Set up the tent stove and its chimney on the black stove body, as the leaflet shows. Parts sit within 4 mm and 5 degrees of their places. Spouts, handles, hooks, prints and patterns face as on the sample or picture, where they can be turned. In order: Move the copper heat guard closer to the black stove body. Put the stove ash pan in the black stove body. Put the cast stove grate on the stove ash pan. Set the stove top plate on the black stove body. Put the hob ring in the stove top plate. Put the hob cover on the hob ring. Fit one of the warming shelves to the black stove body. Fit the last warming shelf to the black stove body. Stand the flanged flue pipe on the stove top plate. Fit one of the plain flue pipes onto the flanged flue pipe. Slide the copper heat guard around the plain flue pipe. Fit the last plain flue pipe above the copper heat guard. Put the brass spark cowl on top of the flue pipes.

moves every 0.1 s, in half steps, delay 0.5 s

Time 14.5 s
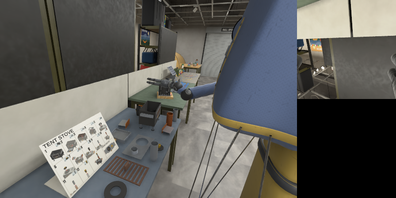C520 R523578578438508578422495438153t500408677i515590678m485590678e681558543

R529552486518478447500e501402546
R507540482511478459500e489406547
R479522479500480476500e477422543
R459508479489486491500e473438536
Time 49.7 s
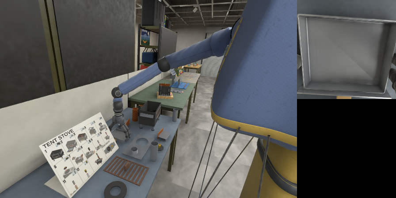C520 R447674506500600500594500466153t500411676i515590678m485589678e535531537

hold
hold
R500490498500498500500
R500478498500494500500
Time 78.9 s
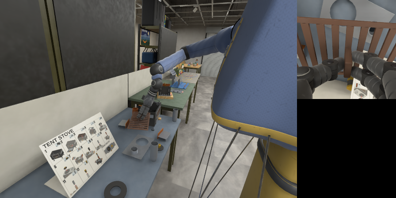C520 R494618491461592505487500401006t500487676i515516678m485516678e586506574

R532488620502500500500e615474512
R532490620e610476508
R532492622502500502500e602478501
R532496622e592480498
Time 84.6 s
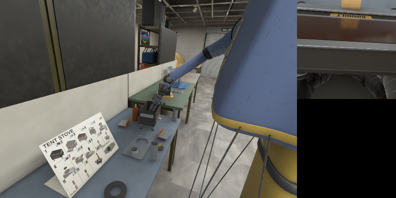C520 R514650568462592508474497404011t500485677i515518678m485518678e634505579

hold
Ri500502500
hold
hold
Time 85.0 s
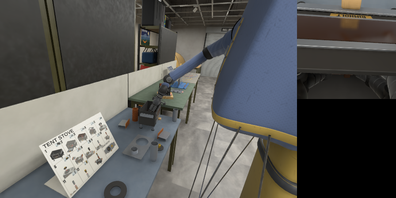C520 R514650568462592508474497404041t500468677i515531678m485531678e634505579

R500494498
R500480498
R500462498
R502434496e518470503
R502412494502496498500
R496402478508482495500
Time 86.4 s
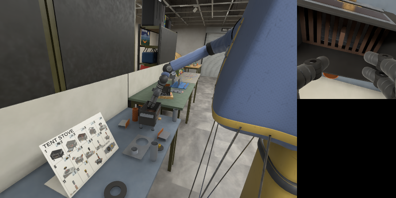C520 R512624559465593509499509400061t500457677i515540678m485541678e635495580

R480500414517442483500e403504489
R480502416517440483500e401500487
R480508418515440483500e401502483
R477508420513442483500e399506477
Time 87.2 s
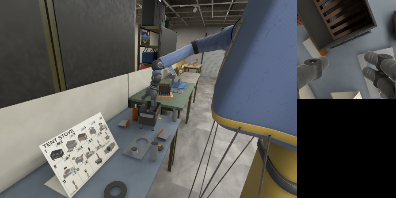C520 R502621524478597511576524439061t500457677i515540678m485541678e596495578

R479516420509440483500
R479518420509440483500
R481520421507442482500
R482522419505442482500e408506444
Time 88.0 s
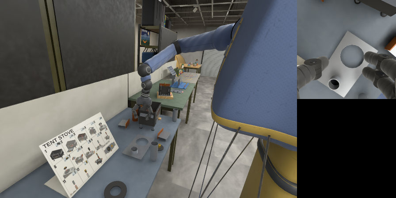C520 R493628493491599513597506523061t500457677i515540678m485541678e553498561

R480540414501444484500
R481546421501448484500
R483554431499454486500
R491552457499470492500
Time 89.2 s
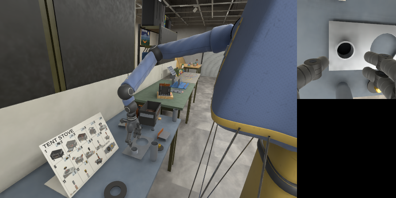C520 R484651456506599515537484591061t500457677i515540678m485541678e517512527

R500568500498500500500e505538490
R502566500e505540488
R500552500
R502538496
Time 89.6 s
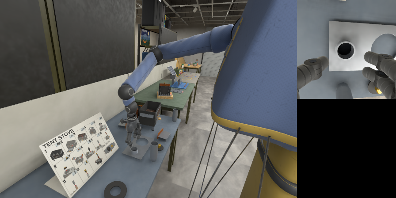C520 R484653456506599515538484591061t500457677i515540678m485541678e517514527

R500526496
R502514498
hold
hold
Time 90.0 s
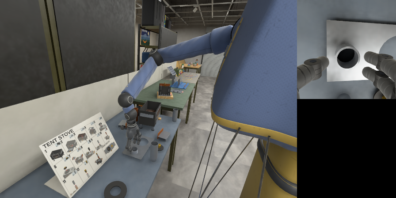C520 R484666457507599514538484591061t500457677i515540678m485541678e518522524

R500496498
hold
R500500498
R500504498
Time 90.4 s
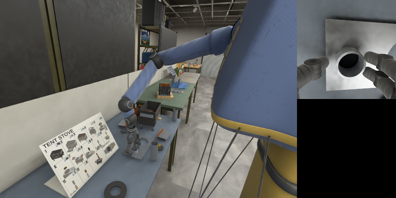C520 R484672457507599514538484591061t500457677i515541678m485541678e518524523

hold
R500498498502500502500
R500498498500500500500
R500498498500500500500
hold
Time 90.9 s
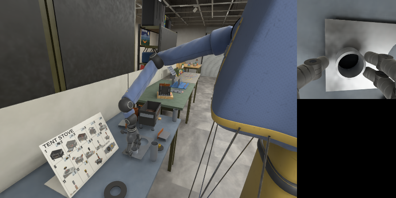C520 R484672457506599514538485591061t500457677i515541678m485541678e518525523

Rt500500499
hold
hold
Rt500505500i500495500m500495500
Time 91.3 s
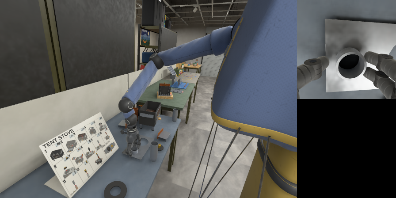C520 R483672457506599514538485591061t500457677i515541678m485541678e519525524

Rt500504501
Rt500504501i500495500m500499500
Rt500504501i500501500m500501500
Rt500505500i500501500
Rt500506500
Rt500506500
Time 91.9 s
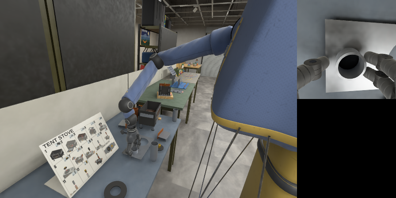C520 R483672457506599514538485591057t500460676i515539678m485539678e519525524

Rt500507498i500493499m500494499
Rt500517495i500485497m500485497
Rt500527490i500477494m500478495
Rt500529490i500478494m500478495
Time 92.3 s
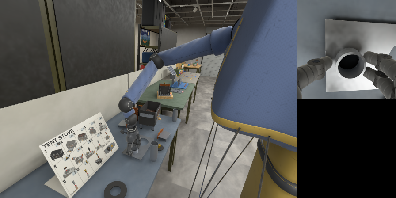C520 R483672457506599514538485591054t500464677i515540679m485541678e519525524

Ri500478494
Rm500478495
hold
hold
R502478498
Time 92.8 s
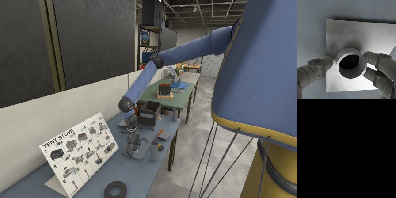C520 R483672457506599513538486591052t500464677i515538678m485539678e519525524

R502456498504502498500
R500422504504514500500
R505394512504528500500
R512386533504542498500
R517396549504550496500e525442548
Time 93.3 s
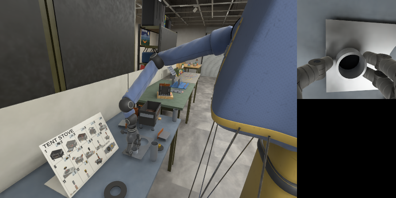C520 R483672457505599513538486591051t500464677i515538678m485538678e519524525

R520410565504556496500e523422548
R521418572504560496500e529424548
R525428578504562496500e546444555
R527436580504562496500e560460560
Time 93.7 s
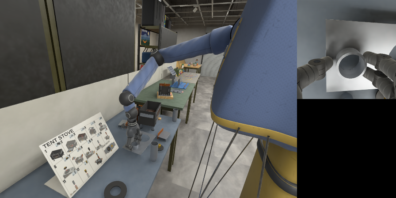C520 R484656459506599512550487586052t500464677i515538678m485539678e523514533

R528444582502560496500e566468559
R526446582502562496500e568470555
R527450580502562496500e559450546
R527454578502562494500e557448542
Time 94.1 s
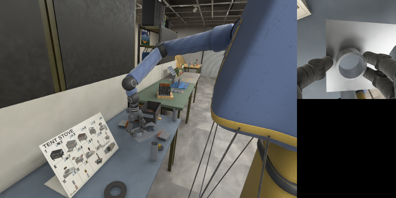C520 R489639473510599509580487559052t500464677i515538678m485539678e533501546

R525458580502564496500e571466545
R526460582500564496500e581484546
R528462584500562496500e581486542
R530464584500562496500e582490538
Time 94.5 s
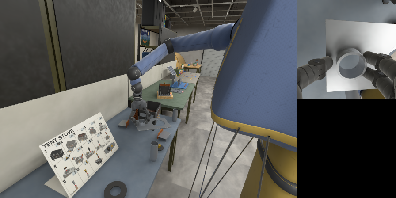C520 R494629490513599503597487518051t500464677i515538678m485539678e549493559

R528466582498562496500e588490536
R528468584498562496500e588494532
R530470586498562496500e586494528
R530468586498562498500
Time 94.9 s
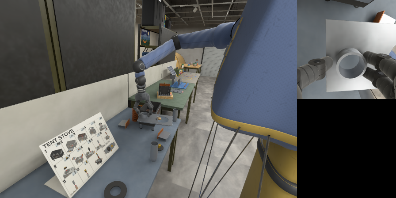C520 R500622507513599498595487473051t500464677i515538678m485539678e567487569

R532476586498562498500
R534478589498562498500
R532478592496560498500e579494513
R534480595496560498500
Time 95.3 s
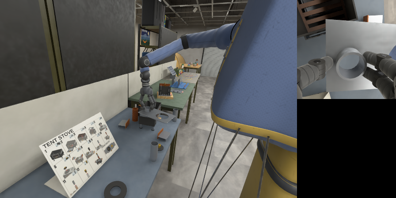C520 R506616525511599492574487434051t500464677i515538678m485539678e587485576

R533484597496558498500
R535490597496556500500
R535494599498552500500
R534502593498548500500
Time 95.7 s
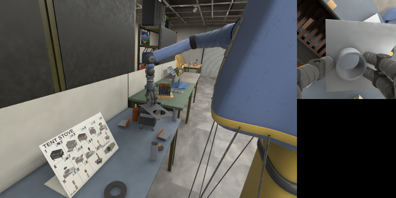C520 R513613543505599488537487408052t500464677i515538678m485539678e606485580

R525510568496536500500
R517512543496524502500e518504501
R507504517498510502500
R504496504
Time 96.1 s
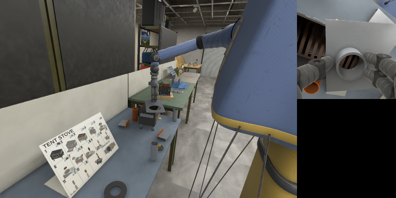C520 R519611564500599486496486401051t500464677i515538678m485539678e622485581

hold
R502492496496500502500
R500492498494500502500
R495492516
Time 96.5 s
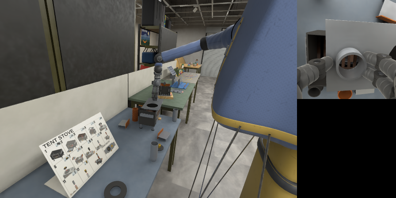C520 R524615577497599486473486405052t500464677i515538678m485539678e627486581

R488492535494500504500
R480500555
R480510561494502506500
R485520541
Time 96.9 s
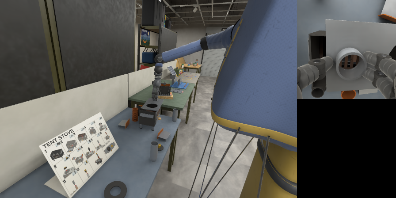C520 R524615578497599487473487405051t500464677i515538678m485539678e627486581

R497524516
R500514498496500502500
R502500496
hold
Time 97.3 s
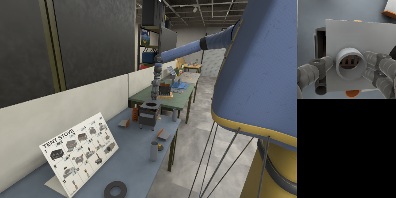C520 R521616587496599485473485405052t500464677i515538678m485539678e623487581

hold
hold
hold
R500494498
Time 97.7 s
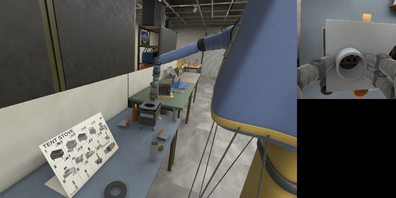C520 R520622591494599484473483405051t500464677i515538678m485539678e621489581

R500496498
R502500498498500502500
R502500498
R502500498498498502500
R500500498
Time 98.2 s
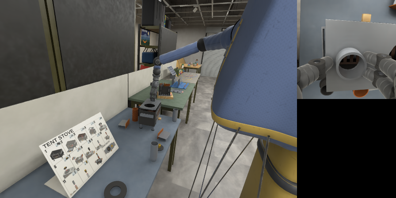C520 R520622591494599484473483405051t500464677i515538678m485539678e621489581

R500502498
R500502498
R500502496
R502502496
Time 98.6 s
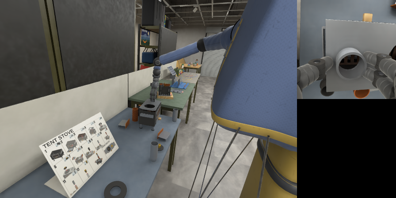C520 R520623591494599485473484405051t500464677i515538678m485539678e621490581

R502500496
R502492498
R500488496
hold
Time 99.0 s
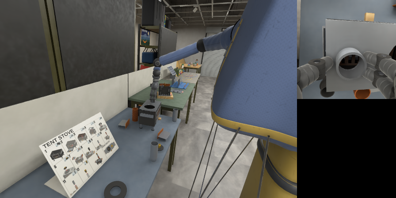C520 R520625591494599485474484405051t500464677i515538678m485539678e620491581

hold
hold
hold
R500490498
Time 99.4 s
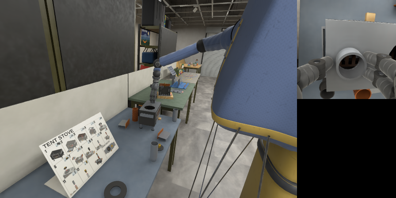C520 R520626591494599485474484405051t500464677i515538678m485539678e620491581

R500478498t500530489i500479495m500478494
R500468498
R502472496
R502484496
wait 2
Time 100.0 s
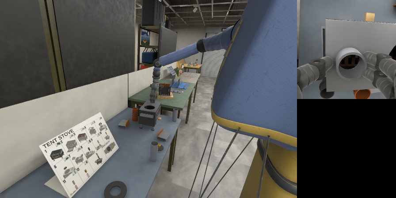C520 R520626591494599485474484405052t500464677i515538678m485539678e620491581

hold
hold
R504490496
hold
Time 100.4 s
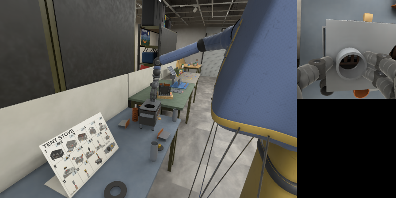C520 R520623591494599485474484405052t500465677i515538678m485539678e621490581

hold
hold
R502472498
R505456490
R515460463496502500500
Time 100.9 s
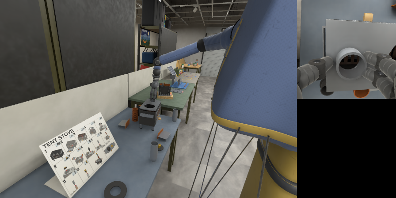C520 R520623591494599485474484405052t500465677i515538678m485539678e622490581

R527480434
R529494432496500500500
R524500449
R512500473
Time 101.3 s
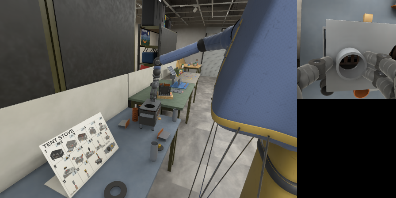C520 R520620591494599486474485405052t500465677i515538678m485539678e623488581

R505496488
hold
hold
R493486514
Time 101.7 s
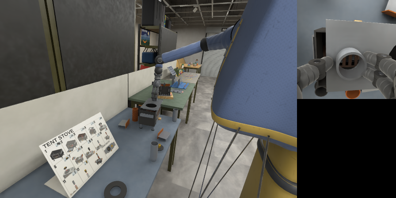C520 R524618580495599486473485405052t500465677i515538678m485539678e629489581

R484480533e474492502
R474482554
R472490562494500500500
R483508547
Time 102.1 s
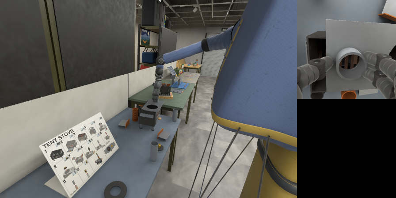C520 R525619578495599486473485405052t500465677i515538678m485539678e629489581

R493518518
R502516500
hold
R502490496498500502500
